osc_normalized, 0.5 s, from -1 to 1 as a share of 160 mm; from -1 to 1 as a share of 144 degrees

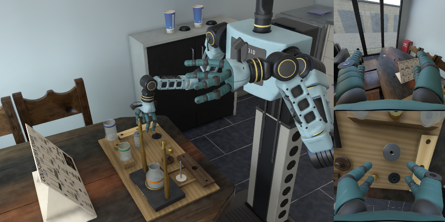R 413 -363 122, 18 2 -98, 10 -99 0, 72, tips 19 -44 131, 19 44 131, -19 44 131, -19 -44 131. L 518 270 645, 93 -37 -7, -37 -93 2, 112, tips 19 66 131, 19 -66 131, -19 -66 131, -19 66 131. Base. Camera 900 886 992, -38 -77 -51, -88 47 -6

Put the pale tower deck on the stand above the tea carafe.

[-0.106, -0.589, -0.262, -0.003, 0.052, -0.026, -0.29, 0.000, 0.000, 0.000, 0.000, 0.000, 0.000, 0.000, 0.000, 0.000, 0.000, 0.000, 0.000, 0.000, -0.004, 0.001, 0.000, 0.000, 0.000, -1.00, 0.000, 0.000, 0.000, 0.000, 0.000, 0.000, 0.000, 0.000, 0.000, 0.000, 0.000, 0.000, 0.000, 0.000, 0.000]
